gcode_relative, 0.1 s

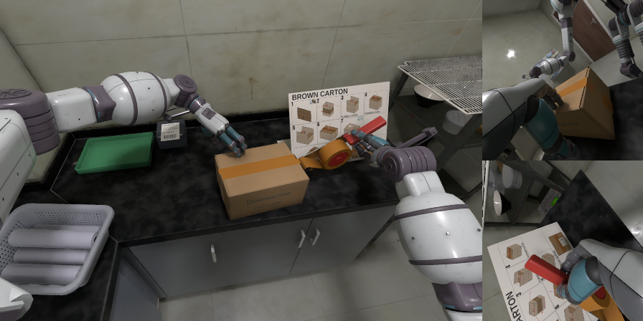R 875 -130 186, 75 66 -6, 29 -41 -87, 16, tips 18 41 153, 29 76 153, 6 79 154. L 714 285 133, 7 -40 -91, 36 86 -36, 91, tips 21 -2 153, 30 -113 155, 5 -113 154. Base. Head 20 46. Camera 156 28 702, 65 24 -72, 35 -94 0

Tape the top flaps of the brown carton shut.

T1 G91 G1 X-3.1 Y4.2 Z-8.6 A2.7 B2.1 C0.0 S0.7
T1 M100 (thumb) 1.3 0.2 0.0
T1 M100 (middle) -1.1 -0.8 -0.4
T2 G91 G1 X0.0 Y0.0 Z0.0 A0.0 B0.0 C0.0 S75.4
